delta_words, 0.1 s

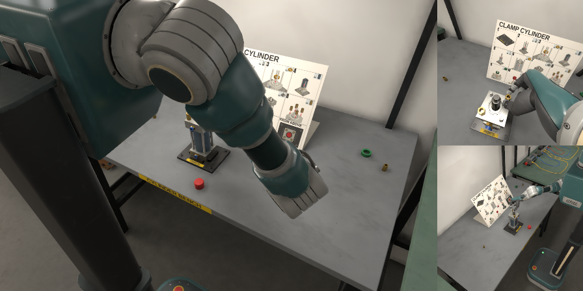R -61 578 802, -35 90 25, 57 0 82, 5, tips 15 32 124, 16 58 126, 7 45 63, -10 43 56, -22 42 50. Base. Camera 771, -4 67 74, 100 6 0

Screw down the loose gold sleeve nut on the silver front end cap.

R down 1 ccw 25 open 2t500498499i500501499m500499500r500500500l501500500 B500500500
